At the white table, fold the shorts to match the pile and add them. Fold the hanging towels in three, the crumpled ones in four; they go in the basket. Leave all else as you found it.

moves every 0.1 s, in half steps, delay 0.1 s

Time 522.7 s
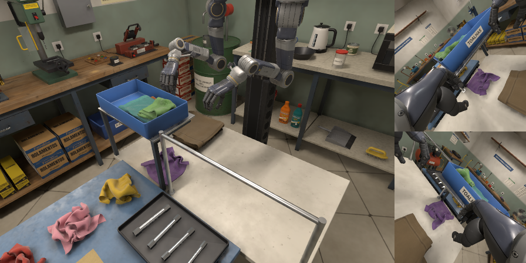C536 R458633526494597478473477407034t515523624i521571626m504571625r488572622l473574610e521623599 L507634480477597493592524531035t515478624i521428625m504428625r487429622l472426609e599622531

R507548497497502500500 L496540495499502502500
R506526499 L498522496500502500500
R503506502499500502500
hold
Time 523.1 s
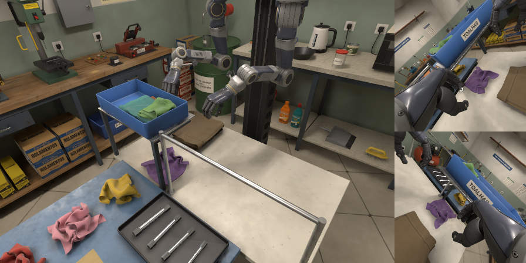C536 R459642525493597477472476407034t515523624i521571626m504571625r488572622l473574610e529623600 L506642479477597493592524530035t515478624i521428625m504429625r487429622l472426609e600622534

R502498501
hold
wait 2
R499498502 L500498503
hold
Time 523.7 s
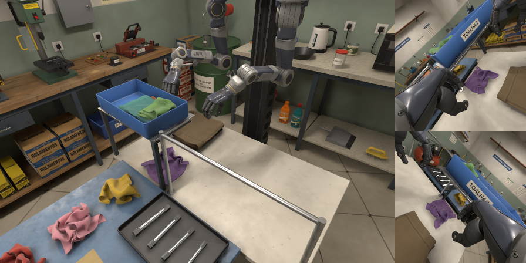C536 R459642525493597477472476407034t515523624i521571626m504571625r488572622l473574610e529623600 L506642479477597493592524530035t515478624i521428625m504429625r487429622l472426609e600622533

hold
hold
R502502501 L502502501
R502510501e500510500 L502510501e498510503
R503522502e500526500 L502524501e498524503
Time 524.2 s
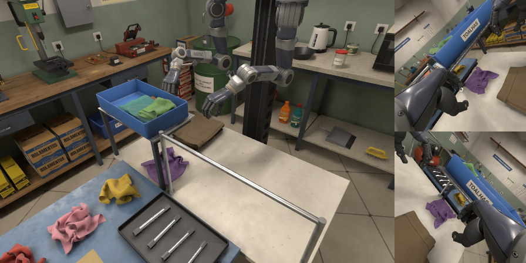C536 R458642525493597477472476407034t515523624i521571626m504571625r488572622l473574610e529623600 L506642479477597493592524530035t515478624i521428625m504429625r487429622l472426609e600622533

R503534502e500538500 L502536501e499538502
R502544501e502542501 L500544503e502542501
R500552500e502542501 L502550501e502540504
R503546500e502540501 L502546501e500540503
